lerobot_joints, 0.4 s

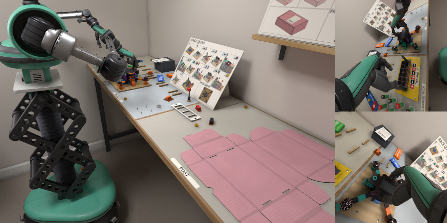R joints 60 13 -72 106 23 -99 74, 447 69 98, 0 0 -100, 100 1 0, 58, tips 15 11 124, 23 83 126, 7 85 125, -11 43 56, -22 42 51. L joints 101 101 -94 118 112 -62 -39, 382 354 185, 0 0 -100, -63 77 0, 21, tips 15 -22 125, 15 -72 126, 6 -43 74, -10 -40 66, -22 -39 60. Torso joints 297. Base. Camera 41 -1194 494, 42 78 -47, 88 -47 -1
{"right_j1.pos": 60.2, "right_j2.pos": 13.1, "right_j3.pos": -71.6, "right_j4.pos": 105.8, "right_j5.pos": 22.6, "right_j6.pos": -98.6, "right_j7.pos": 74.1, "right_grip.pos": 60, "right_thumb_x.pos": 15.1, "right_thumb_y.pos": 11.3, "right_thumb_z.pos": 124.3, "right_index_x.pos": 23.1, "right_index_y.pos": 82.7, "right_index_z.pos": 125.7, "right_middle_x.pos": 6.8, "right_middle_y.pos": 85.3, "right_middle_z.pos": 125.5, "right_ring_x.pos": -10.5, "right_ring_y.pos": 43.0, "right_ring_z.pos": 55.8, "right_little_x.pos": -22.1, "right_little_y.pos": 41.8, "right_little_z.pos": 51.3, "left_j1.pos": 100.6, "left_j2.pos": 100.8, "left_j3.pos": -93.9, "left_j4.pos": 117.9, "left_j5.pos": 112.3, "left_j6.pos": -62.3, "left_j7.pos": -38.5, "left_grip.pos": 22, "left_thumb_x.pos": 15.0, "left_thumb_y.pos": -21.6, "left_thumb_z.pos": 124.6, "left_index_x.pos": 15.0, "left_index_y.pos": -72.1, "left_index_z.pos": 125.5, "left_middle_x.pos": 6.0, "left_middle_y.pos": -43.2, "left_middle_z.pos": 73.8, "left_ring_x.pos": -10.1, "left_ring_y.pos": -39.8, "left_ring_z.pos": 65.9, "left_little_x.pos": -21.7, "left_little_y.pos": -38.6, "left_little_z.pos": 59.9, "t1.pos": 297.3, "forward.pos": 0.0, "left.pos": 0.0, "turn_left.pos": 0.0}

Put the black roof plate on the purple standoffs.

{"right_j1.pos": 59.8, "right_j2.pos": 13.3, "right_j3.pos": -71.8, "right_j4.pos": 105.6, "right_j5.pos": 22.2, "right_j6.pos": -98.1, "right_j7.pos": 74.1, "right_grip.pos": 45, "right_thumb_x.pos": 15.7, "right_thumb_y.pos": 19.2, "right_thumb_z.pos": 124.0, "right_index_x.pos": 22.8, "right_index_y.pos": 80.0, "right_index_z.pos": 125.7, "right_middle_x.pos": 6.7, "right_middle_y.pos": 78.4, "right_middle_z.pos": 124.4, "right_ring_x.pos": -10.7, "right_ring_y.pos": 43.2, "right_ring_z.pos": 55.3, "right_little_x.pos": -21.7, "right_little_y.pos": 41.8, "right_little_z.pos": 51.4, "left_j1.pos": 100.6, "left_j2.pos": 100.8, "left_j3.pos": -93.9, "left_j4.pos": 118.0, "left_j5.pos": 112.3, "left_j6.pos": -62.3, "left_j7.pos": -38.5, "left_grip.pos": 22, "left_thumb_x.pos": 14.9, "left_thumb_y.pos": -21.3, "left_thumb_z.pos": 124.6, "left_index_x.pos": 14.8, "left_index_y.pos": -71.7, "left_index_z.pos": 125.4, "left_middle_x.pos": 5.9, "left_middle_y.pos": -43.7, "left_middle_z.pos": 73.5, "left_ring_x.pos": -10.2, "left_ring_y.pos": -39.8, "left_ring_z.pos": 65.8, "left_little_x.pos": -21.4, "left_little_y.pos": -38.6, "left_little_z.pos": 60.0, "t1.pos": 297.3, "forward.pos": -0.1, "left.pos": 0.0, "turn_left.pos": 0.0}
